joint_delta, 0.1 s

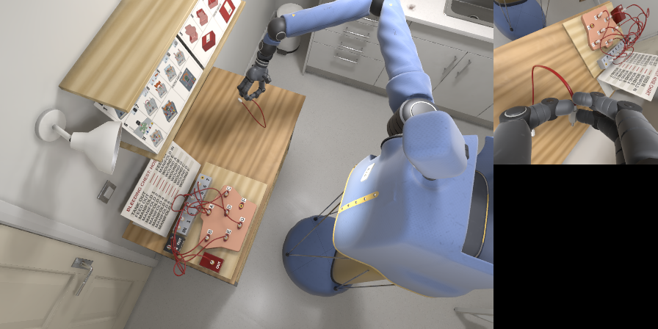R joints 91 72 -102 107 -54 17 77, 710 -387 1122, 13 52 -84, 59 64 49, 0, tips 0 -14 159, 15 4 160, -15 11 161. Torso joints 917. Base. Camera 389 439 2438, 14 -35 -93, -93 -37 0

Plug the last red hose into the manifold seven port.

R512505512526499551545500t500513492i500492495m500488494 T499 B500500500
